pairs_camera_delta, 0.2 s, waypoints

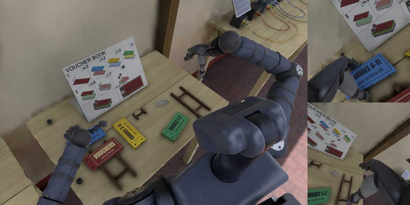R 175 -154 942, -10 63 77, -47 -71 52, 96, tips 15 -12 123, 21 106 124, 4 106 125, -13 107 122, -28 104 102. L -326 173 997, -4 59 80, 65 63 -43, 85, tips 15 3 124, 21 -96 125, 4 -97 125, -12 -96 122, -28 -96 107. Base. Camera 928, 10 -63 -77

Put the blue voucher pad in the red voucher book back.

R: position x=+0 y=+0 z=+0 | L: position x=+0 y=+1 z=+1 rotation rx=-0.2 ry=+0.2 rz=-0.2 grip=+2 thumb thumb_x=+0 thumb_y=-1 thumb_z=+0 index index_x=+0 index_y=+0 index_z=+0 middle middle_x=+0 middle_y=-4 middle_z=+0 ring ring_x=+0 ring_y=+0 ring_z=+0 little little_x=+0 little_y=+0 little_z=+0 | base forward=+0 left=+0 turn_left=+0.0
